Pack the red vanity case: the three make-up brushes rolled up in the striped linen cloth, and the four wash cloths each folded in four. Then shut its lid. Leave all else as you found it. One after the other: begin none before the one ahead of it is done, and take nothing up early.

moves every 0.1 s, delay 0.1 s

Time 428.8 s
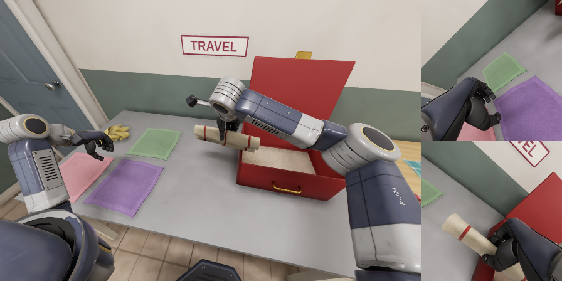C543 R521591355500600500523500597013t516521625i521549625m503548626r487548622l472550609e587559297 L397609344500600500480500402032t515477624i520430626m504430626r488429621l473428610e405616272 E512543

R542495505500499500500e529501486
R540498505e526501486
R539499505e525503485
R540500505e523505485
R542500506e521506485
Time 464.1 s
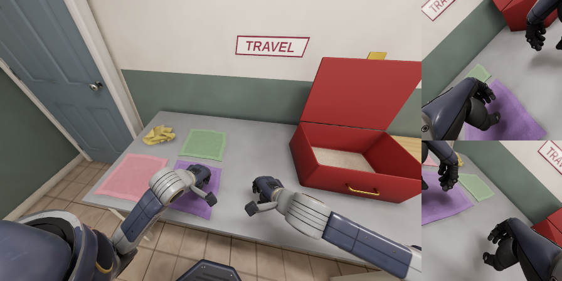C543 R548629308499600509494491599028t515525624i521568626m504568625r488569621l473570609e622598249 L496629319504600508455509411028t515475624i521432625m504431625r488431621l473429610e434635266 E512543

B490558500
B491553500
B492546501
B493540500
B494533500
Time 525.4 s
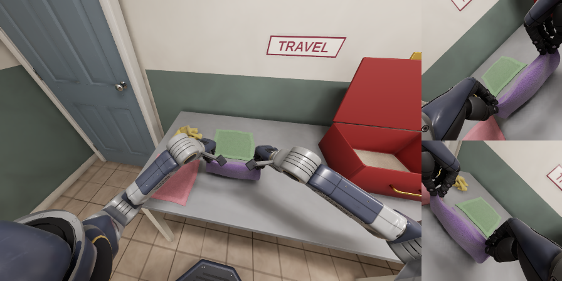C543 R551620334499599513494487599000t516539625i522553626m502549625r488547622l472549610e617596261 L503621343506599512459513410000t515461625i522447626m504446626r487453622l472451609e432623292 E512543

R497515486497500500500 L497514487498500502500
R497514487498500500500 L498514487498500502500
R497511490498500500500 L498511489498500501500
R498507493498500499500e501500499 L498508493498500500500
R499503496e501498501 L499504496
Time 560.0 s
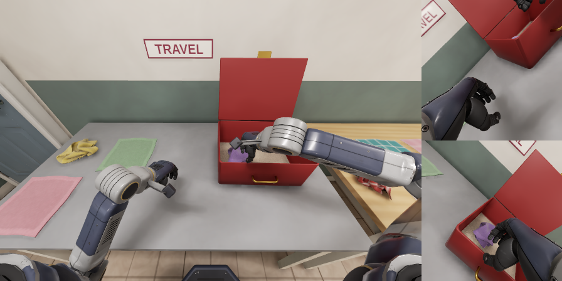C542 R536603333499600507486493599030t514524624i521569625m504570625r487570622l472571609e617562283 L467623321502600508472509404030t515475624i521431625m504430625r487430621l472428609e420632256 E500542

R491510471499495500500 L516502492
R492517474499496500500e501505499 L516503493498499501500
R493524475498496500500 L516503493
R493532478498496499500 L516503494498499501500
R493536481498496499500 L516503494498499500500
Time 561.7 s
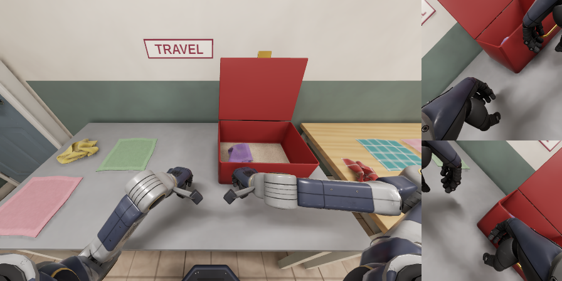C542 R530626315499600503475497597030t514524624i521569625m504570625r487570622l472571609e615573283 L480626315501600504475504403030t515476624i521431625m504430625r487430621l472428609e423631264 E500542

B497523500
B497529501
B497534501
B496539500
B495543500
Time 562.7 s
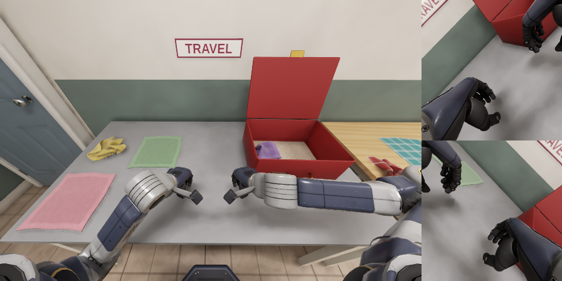C542 R530626315499600503475497597030t514524624i521569625m504570625r487570622l472571609e613573283 L480626315501600504475504403030t515476624i521431625m504430625r487430621l472428609e420631264 E500542

B493565500
B492567501
B492569501
B492571501
B492571501
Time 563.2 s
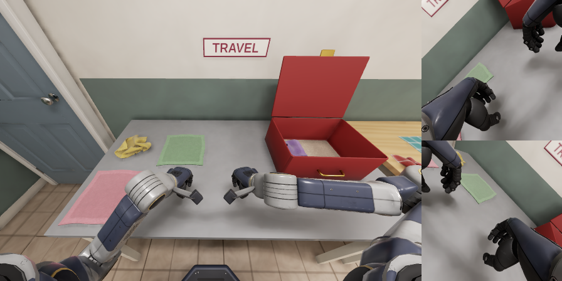C542 R530626315499600503475497597030t514524624i521569625m504570625r487570622l472571609e612573283 L480626315501600504475504403030t515476624i521431625m504430625r487430621l472428609e420631264 E500542

B492571501
B492571501
B492571501
B493569501
B493568500
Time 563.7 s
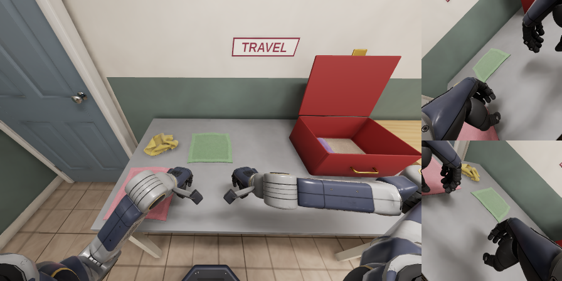C542 R530626315499600503475497597030t514524624i521569625m504570625r487570622l472571609e613573283 L480626315501600504475504403030t515476624i521431625m504430625r487430621l472428609e420631264 E500542

B493566500
B493563501
B493560501
B493557501
B494553501
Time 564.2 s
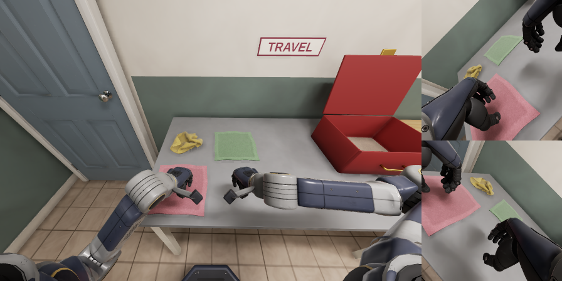C542 R530626315499600503475497597030t514524624i521569625m504570625r487570622l472571609e614573283 L481626315501600504475504403030t515476624i521431625m504430625r487430621l472428609e421631264 E500542

B495549501
B495544500
B496539500
B496535500
B497530500
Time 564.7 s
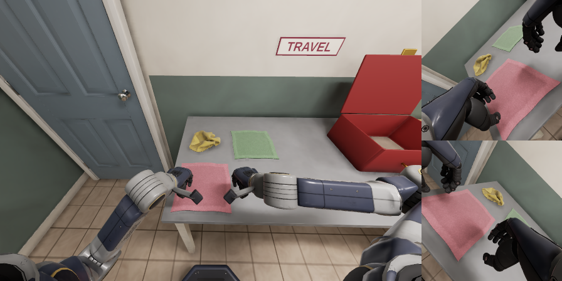C542 R530625315499600503475497597030t514524624i521569625m504570625r487570622l472571609e615573283 L481626315501600504475504403030t515476624i521431625m504430625r487430621l472428609e423631264 E500542

B497524500
B498518501
B499513501
B499507500
hold
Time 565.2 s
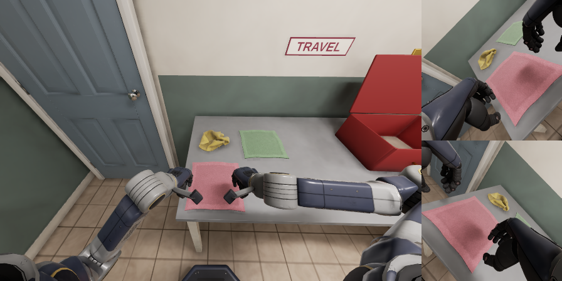C542 R530625315499600503475497597030t514524624i521569625m504570625r487570622l472571609e617573283 L481626315501600504475504403030t515476624i521431625m504430625r487430621l472428609e425631264 E500542

hold
hold
hold
hold
R501504499 L500505499
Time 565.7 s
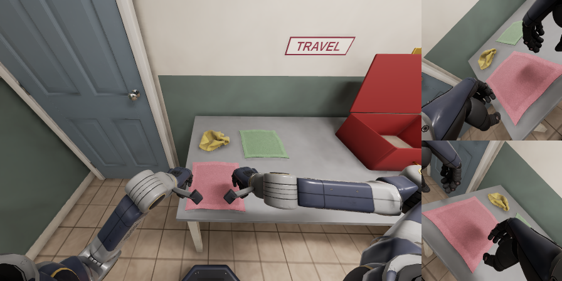C542 R530626315499600503475497597030t514524624i521569625m504570625r487570622l472571609e616573283 L480626315501600504475504403030t515476624i521431625m504430625r487430621l472428609e424631264 E500542

R503510498 L501510500
R505516497 L503515500
R505520497501501500500 L503520500500501500500
R505521497 L503522500
R504521498e503510492 L502521499e511509471
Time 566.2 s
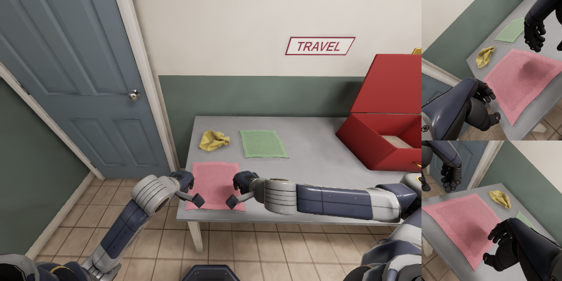C542 R532634314499600503476496597030t514524624i521569625m504570625r487570622l472571609e618579279 L481634316501600503474504403030t515476624i521431625m504430625r487430621l472428609e428636252 E500542

R503521499e502509494 L502521499e510507471
R503521498501500500500e501511494 L502521500501501500500e507505474
R502522498e500512494 L502521500
R501521499e499512495 L501520499
R501516500e499509497 L501516499e487496495
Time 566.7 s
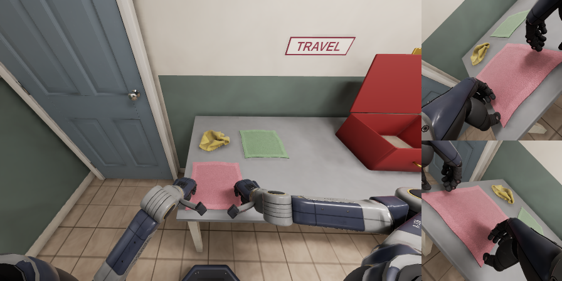C542 R534646314499600504476496597030t514524624i521569625m504570625r487570622l472571609e619585275 L483646316501600504473504404030t515476624i521431625m504430625r487430621l472428609e427637241 E500542

R500511499e499506498 L500512499e492497496
R500505499 Le495498498
L500501498
hold
hold
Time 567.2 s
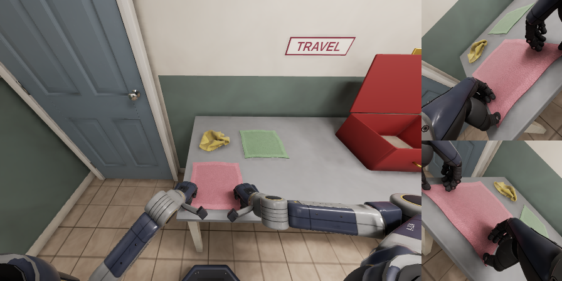C542 R534650314499600504476496597030t515524624i521569625m504570625r487570622l472571609e619587275 L483650316501600504473504404030t515476624i521431625m504430625r487430621l472428609e425636240 E500542

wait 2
R500500499 L499500499
R500501499 L499501499
R500503499 L500502499
R500503499 L500502500
R500502499
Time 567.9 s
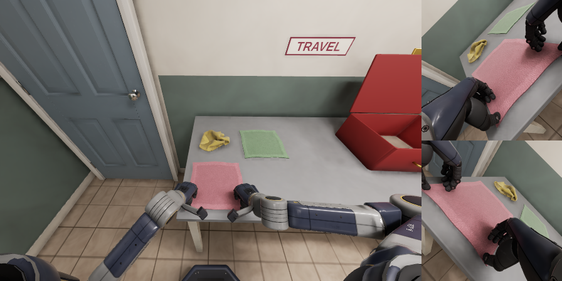C542 R534651314499600504476496597030t515524624i521569625m504570625r487570622l472571609e619587274 L483651316501600504473504404030t515475624i521431625m504430625r487430621l472428609e425636240 E500542

L500501499
Rt501500500
Rm500499500
hold
Rt501504500i500496500m500495500r500495500l500495500 Lt500495500i500504500m500504500r500505500l500505500
hold
R500502500t500504500i500495500m500495500r500495500l500495500 L500501500r500505500l500505500
Rt500504500i500495500m500495500r500495500l500495500 L500502500t500496500i500504500m500504500r500505500l500505500
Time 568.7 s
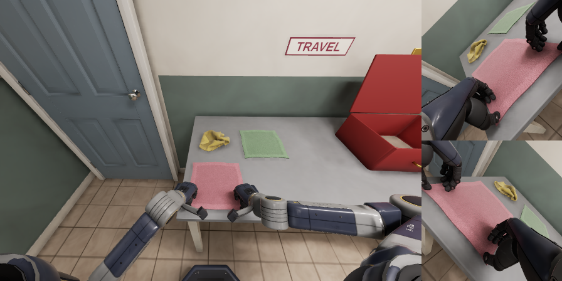C542 R534651314499600504476496597024t515527624i521566625m504566625r487566622l472567609e619587275 L483651316501600504473504404023t514472624i521434625m504433625r487434621l472432609e425636241 E500542

R500502500500501500500i500495500m500495500r500495500l500495500 Lt501496500i500504500m500504500r500505500l500505500
Rt500504500i500495500m500495500r500495500l500495500 Li500504500m500504500r500505500l500505500
Rt500504500i500495500m500495500r500495500l500495500 Lt501496500i500504500m500504500r500505500l500505500
R500502499t500504500i500495500m500495500r500495500l500495500 Lt500496500i500504500m500504500r500505500l500505500
Rt500504500i500494500m500495500r500495500l500495500 Li500505500m500504500r500505500l500505500
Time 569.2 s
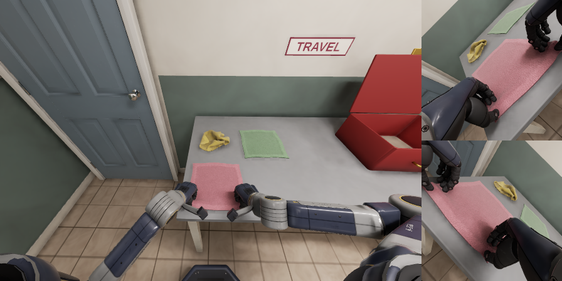C542 R534651314499600504477496597013t515531624i521559626m504559625r487558622l472560609e618588275 L483651316501600504473504404014t515468624i521439625m504438625r487442622l472439609e425636241 E500542

Rt500504500i500494500m500495500r500495500l500495500 Lt500496500i500505500m500505500r500505500l501505500
Rt501505500i500494500m500494500r500495500l500495500 Lt500496500i500505500m500505500r500505500l501505500
Rt500505500i500493499m500494500r500495500l500495500 Lt500495500i500506500m500505500r500505500l500505500
Rt500506500i500492498m500494499r500494500l500495500 Lt500495500i500506500m500505500r500505500l500505500
R501502499t500505500m500493499l501496500 Lt500494500i500507499m500505500r500505500l500505500
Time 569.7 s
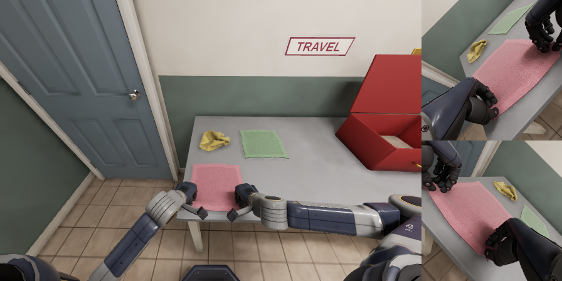C542 R534651314499600504477495597004t515534625i521553626m504553626r487551622l472552609e618588275 L484651316501600505473505404005t515464625i521443626m504444625r487449622l472447609e425636241 E500542

Rt501515495i499491497m501494497 Lt500493500i499503499m500506500
Rt503529488i498484493m501490495 Lt500497499m500506500
Rt505539481i497478490m501487493l500499500 Lm500507499
L498503499t501482494i499511497m501505497
R500502499 Lt503469487i499517493m501507495
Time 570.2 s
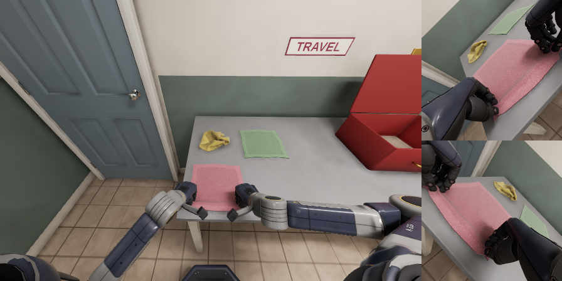C542 R534651314499600504477496597000t515536625i522550626m502549625r487547622l473549609e618588275 L484651316501600505473505404001t515464625i521445626m504449627r487453622l472451609e424636241 E500542

Rt504538481i497479490 Lt505460480i498522490m501509493
hold
hold
R501502500 Lm501509495
hold
L499503500
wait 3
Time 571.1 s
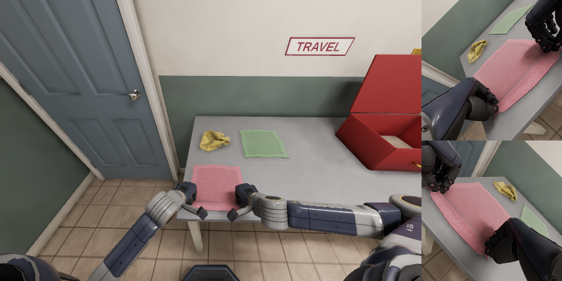C542 R534651314498600504477496597000t515537625i521550626m502549625r487547622l473549609e619588275 L483651316501600505473505404000t517459625i523447626m503450625r487453622l472451609e424636241 E500542

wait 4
R501495500 L499494500
R501486501 L499486502
R500480502 L499480503500499500500
R499477502 L499478502e518505512
R498476503501500499500 L498477502e496497527
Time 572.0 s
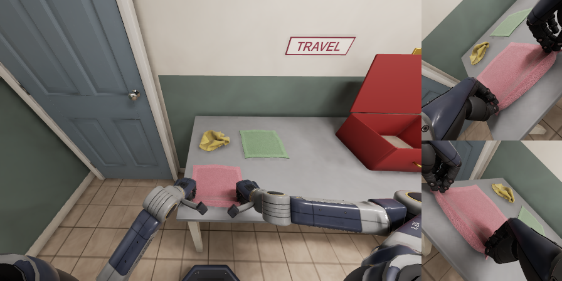C542 R534644315499600504477496597000t515537625i521550626m502548625r487547622l473549609e619585275 L483644317501600504474504404000t517459625i523447626m503450625r487453622l472451609e432638241 E500542

R496474507502499499500 L496474506502500500500e484492534
R494473509503499500500 L493472509503499499500e483490533
R492473511504499501500 L491472510503499499500e485489530
R490473513504499501500 L489473510503500499500e486488526
R488474515503500501500 L488474511504500499500e486488523
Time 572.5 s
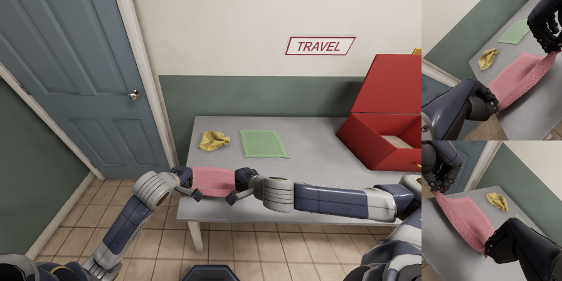C542 R531628321498600510475490596000t515537625i521550626m502548625r487547622l473549609e617576281 L480628322502600508474509404000t517459625i523447626m503450625r487453622l472451609e425633260 E500542

R486474516503500501500e490488517 L486475513504499499500
R486474516504499501500e490486515 L486475513503499499500
R488474515504499501500e489486513 L487474513503499499500
R489474513503500501500 L488473513504500499500
R490473513503500501500 L489473513504500499500
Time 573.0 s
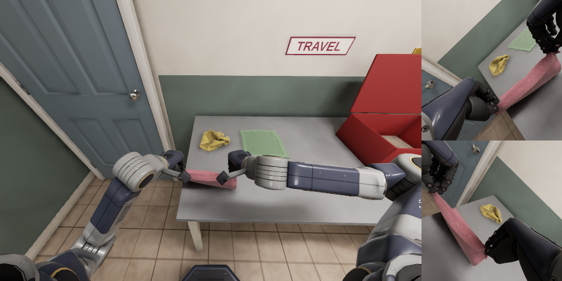C542 R524613330496599515475484596000t515537625i521550626m502548625r487547622l473549609e611568290 L473613330504599515476516404000t517459625i523447626m503450625r487453622l472451609e419625272 E500542

R490473514504500501500 L490474513503500499500
R490474513504500501500e491487509 L490474512503500500500e496491511
R491473513503500501500e491485508 L490473513503500500500e492482516
R491473513503500501500e491487507 L491473513503500499500e488479517
R491474513504500501500e491489507 L490473514504499499500
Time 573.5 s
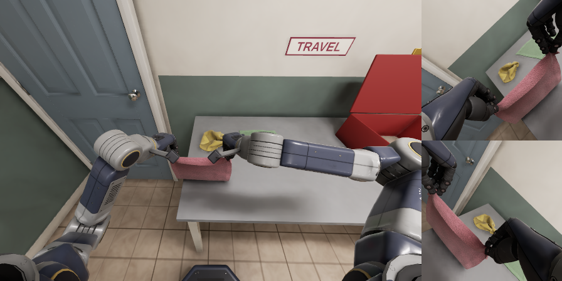C542 R518599338495598521475478594000t515537625i521550626m502548625r487547622l473549609e606562295 L467599338506598521476522405000t517459625i523447626m503450625r487453622l472451609e414615282 E500542

R491475512504500501500 L491476513
R494481509 L493482509502500499500
R496488505 L496488505502500499500
R499494501501500500500i497478489 L499494501
R500498499 L500498499
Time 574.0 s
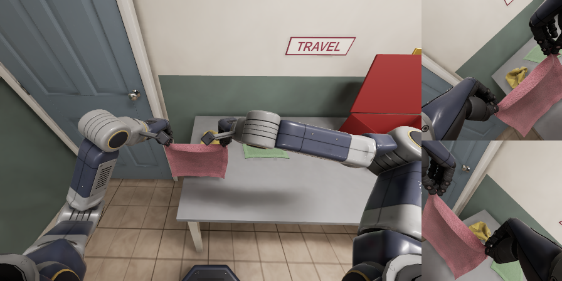C542 R515590343494597525476475594000t515537625i521550626m502548625r487547622l473549609e603558297 L464590343507597524477525406000t517459625i523447626m503450625r487453622l472451609e413610286 E500542

hold
hold
Rm503490495
hold
R501500499
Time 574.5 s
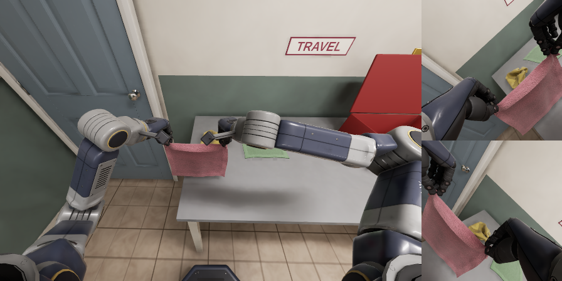C542 R515590343494597525476474594000t516537625i522551626m502548625r487547622l473549609e603558297 L464590343507597525477525406000t517459625i523447626m503450625r487453622l472451609e413610286 E500542

hold
hold
hold
hold
hold
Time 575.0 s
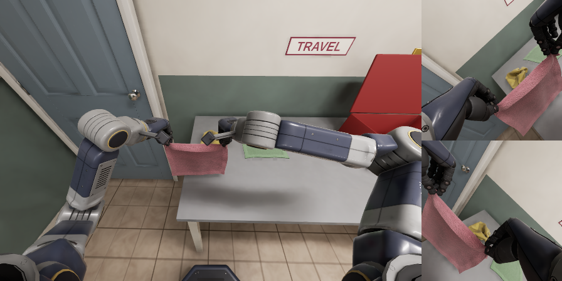C542 R516591343494597525476474594000t516537625i522551626m502548625r487547622l473549609e603558297 L464590343507597525477525406000t517459625i523447626m503450625r487453622l472451609e413610286 E500542

hold
B500497500
B500491501
B501484502
B501477503
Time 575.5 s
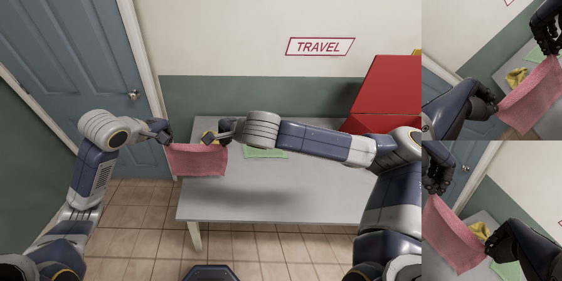C542 R516590343494597525476474594000t516537625i522551626m502548625r487547622l473549609e604558297 L465591343507597525477526406000t517459625i523447626m503450625r487453622l472451609e414610286 E500542

B501471504
B502466504
B502461505
B502456506
B503451507
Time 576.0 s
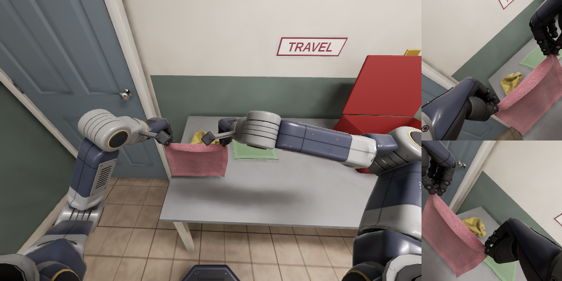C542 R516591343494597525476475594000t516537625i522551626m502547625r487547622l473549609e604558297 L465591343507597524477525406000t517459625i523447626m503450625r487453622l472451609e413610286 E500542

B503446507
B503442507
B503439507
B504436508
B504433509
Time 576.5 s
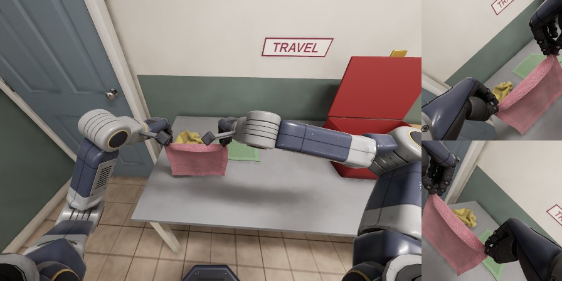C542 R516590343494597525476474594000t516537625i522551626m502547625r487547622l473549609e600558296 L464590343507597525477525406000t517459625i523447626m503450625r487453622l472451609e409610286 E500542

B504431509
B503430509
B503429509
B504429509
B504429509
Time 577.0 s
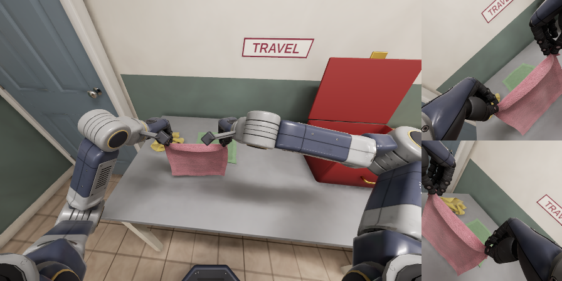C542 R516590343494597525476474594000t516537625i522551626m502547625r487547622l473549609e603558297 L464590343507597525477525406000t517459625i523447626m503450625r487453622l472451609e412610286 E500542

B504430509
B504432509
B504434509
B503436508
B503439508
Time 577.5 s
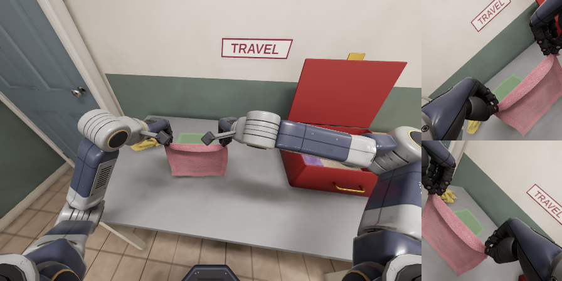C542 R515591343494597525476474594000t516537625i522551626m502547625r487547622l473549609e603558297 L464590343507597524477525406000t517459625i523447626m503450625r487453622l472451609e412610286 E500542

B503443507
B503447507
B503451506
B502456506
B502462505
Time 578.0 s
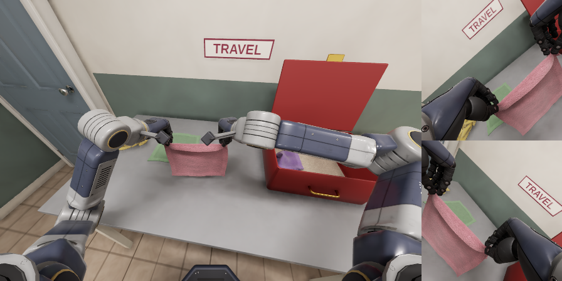C542 R515591343494597525476474594000t516537625i522551626m502547625r487547622l473549609e603558297 L464590343506597524477525406000t517459625i523447626m503450625r487453622l472451609e412610286 E500542

B501468504
B501473503
B501479503
B501486502
B500492501
